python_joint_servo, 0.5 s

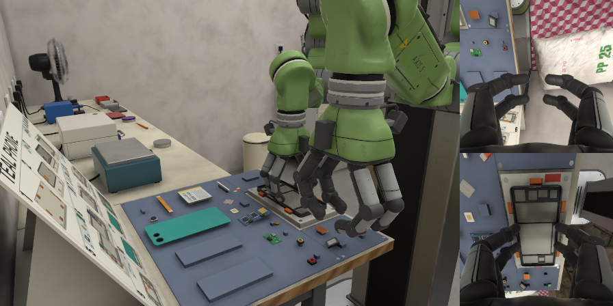R joints -39 -33 72 71 125 141 -17, 348 12 32, 0 -1 -100, -100 -1 0, 56, tips 18 -33 147, 18 39 147, -18 39 147, -18 -36 146. L joints 14 -16 84 50 118 152 12, 493 295 134, 5 0 -100, 2 100 0, 22, tips 18 20 131, 18 -19 131, -18 -18 130, -18 19 131. Torso joints 707. Base. Camera 788 561 359, -45 -84 -32, -88 48 -4
right.servo_j([-0.673, -0.582, 1.249, 1.234, 2.185, 2.455, -0.293])
right.gripper.move(0.056)
right.move_thumb(0.018, -0.033, 0.147)
right.move_index(0.018, 0.039, 0.147)
right.move_middle(-0.018, 0.039, 0.147)
right.move_ring(-0.018, -0.036, 0.146)
left.servo_j([0.242, -0.288, 1.466, 0.868, 2.054, 2.647, 0.212])
left.gripper.move(0.022)
left.move_thumb(0.018, 0.020, 0.131)
left.move_index(0.018, -0.019, 0.131)
left.move_middle(-0.018, -0.018, 0.130)
left.move_ring(-0.018, 0.019, 0.131)
torso.move(0.707)
base.move(0.000, 0.000, 0.000)

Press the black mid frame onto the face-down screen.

right.servo_j([-0.679, -0.589, 1.244, 1.248, 2.185, 2.447, -0.284])
right.gripper.move(0.065)
right.move_thumb(0.018, -0.040, 0.147)
right.move_index(0.018, 0.040, 0.147)
right.move_middle(-0.018, 0.040, 0.147)
right.move_ring(-0.018, -0.040, 0.146)
left.servo_j([0.242, -0.291, 1.468, 0.870, 2.054, 2.647, 0.211])
left.gripper.move(0.011)
left.move_thumb(0.018, 0.017, 0.129)
left.move_index(0.018, -0.012, 0.129)
left.move_middle(-0.018, -0.012, 0.128)
left.move_ring(-0.018, 0.012, 0.129)
